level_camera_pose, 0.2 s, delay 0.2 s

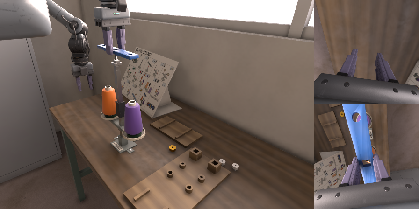R -132 145 661, 1 100 0, -77 1 -64, 32. L -360 397 951, 0 100 0, 87 0 50, 42. Base. Camera 528, 0 46 89, 100 -1 0
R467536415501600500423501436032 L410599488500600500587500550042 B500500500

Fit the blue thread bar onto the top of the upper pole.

R466539415500600500423500436000
